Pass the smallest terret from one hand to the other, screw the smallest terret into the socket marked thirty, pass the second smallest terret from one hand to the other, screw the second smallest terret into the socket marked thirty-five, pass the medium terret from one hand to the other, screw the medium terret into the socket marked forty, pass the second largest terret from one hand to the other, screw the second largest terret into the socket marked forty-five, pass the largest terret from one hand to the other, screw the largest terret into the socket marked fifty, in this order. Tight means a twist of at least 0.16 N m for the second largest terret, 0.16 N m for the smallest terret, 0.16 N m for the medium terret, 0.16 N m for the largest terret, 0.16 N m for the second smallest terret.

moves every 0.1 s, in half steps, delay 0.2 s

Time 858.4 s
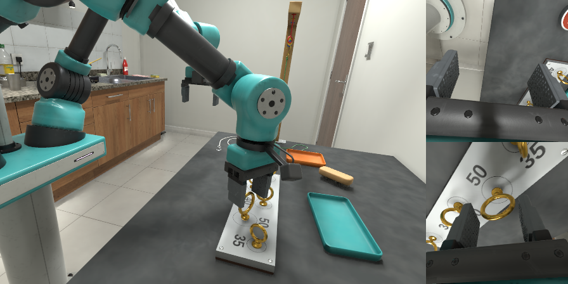C519 R524565351500600499426500433054 L493536445500600500596500473094

R500500500500396500500
R500500500500396500500
R500500500500394500500
R500500500500396500500
R500500500500396500500
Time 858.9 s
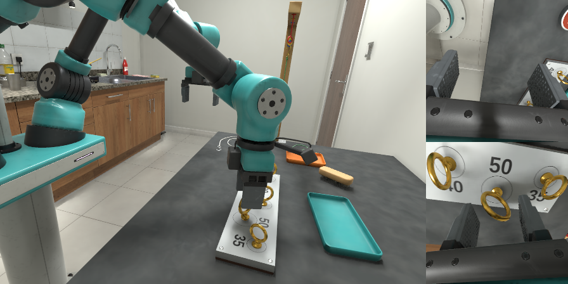C519 R524565351500600500516500401054 L493536445500600500596500473094

R500500500500396500500
R500500500502396501500
R500500500502396501500
R500500500501396498500
R500500500501394498500
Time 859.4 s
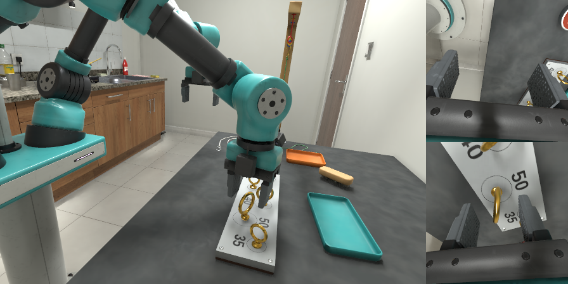C519 R524565352500600500591500460054 L493536445500600500596500473094

R500500500500396500500
R500500500500398500500
R500500500500394500500
R500500500500396500500
R500500500500398500500
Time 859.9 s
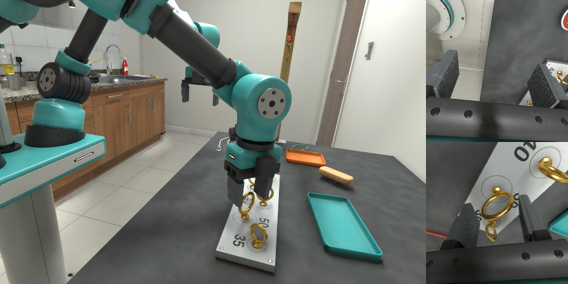C519 R524565352500600500583500556054 L493536445500600500596500473094

R500500500500396500500
R500500500502396501460
R500502500502420501460
R500502500501460498460
R500502500501486498460
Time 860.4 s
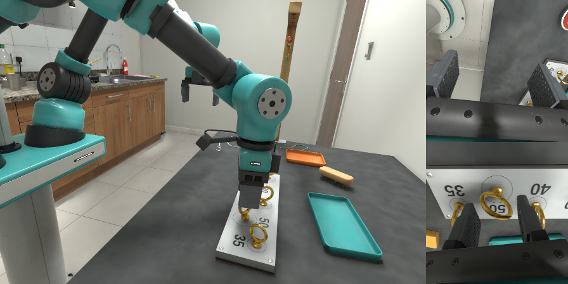C519 R524565352500600500501500600046 L493536445500600500596500473094

R500500500500496500467
hold
hold
hold
hold
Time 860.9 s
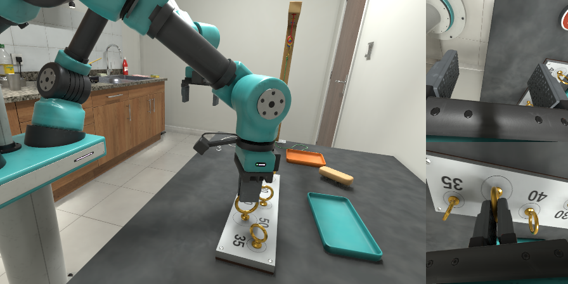C519 R524565352500600500490500599007 L493536445500600500596500473094

R500500500500546500500
R500500500500590500500
R500500500500604500500
R500500500500604500500
R500500500499604502500
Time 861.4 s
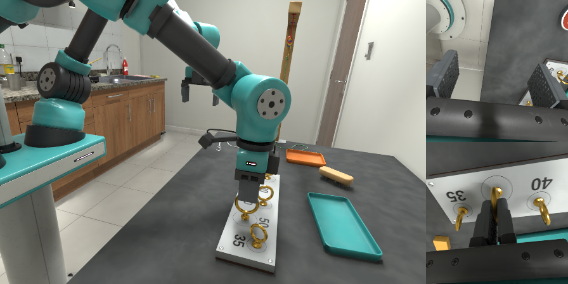C519 R524565352500600500533500595006 L493536445500600500596500473094

R500500500499604502500
R500500500500604500500
R500500500500606500500
R500500500500604500500
R500500500500604500500
